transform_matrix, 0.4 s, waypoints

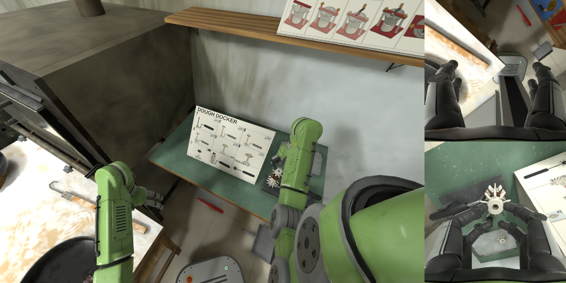R 409 -421 156, 0 0 -100, 86 51 0, 24, tips 18 -19 146, 18 21 146, -18 12 144, -18 -12 144. L 394 201 129, 0 0 -100, 0 -100 0, 126, tips 18 74 147, 18 -74 147, -18 -74 147, -18 74 147. Base. Camera 107 -20 810, 62 -15 -77, -24 -97 0
right matrix: -0.510 0.860 0.001 0.409 0.860 0.510 0.004 -0.421 0.003 0.003 -1.000 0.156; gripper: 0.024; thumb: 0.018 -0.019 0.146; index: 0.018 0.021 0.146; middle: -0.018 0.012 0.144; ring: -0.018 -0.012 0.144
left matrix: 1.000 0.000 -0.002 0.394 0.000 -1.000 0.001 0.201 -0.002 -0.001 -1.000 0.129; gripper: 0.126; thumb: 0.018 0.074 0.147; index: 0.018 -0.074 0.147; middle: -0.018 -0.074 0.147; ring: -0.018 0.074 0.147
base: 0.000 0.000 0.000

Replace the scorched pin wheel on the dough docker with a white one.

right matrix: -0.555 0.832 0.008 0.417 0.832 0.555 0.002 -0.447 -0.003 0.008 -1.000 0.185; gripper: 0.009; thumb: 0.018 -0.012 0.144; index: 0.018 0.011 0.143; middle: -0.018 0.013 0.144; ring: -0.018 -0.012 0.143
left matrix: 1.000 0.000 -0.001 0.394 0.000 -1.000 0.000 0.201 -0.001 0.000 -1.000 0.129
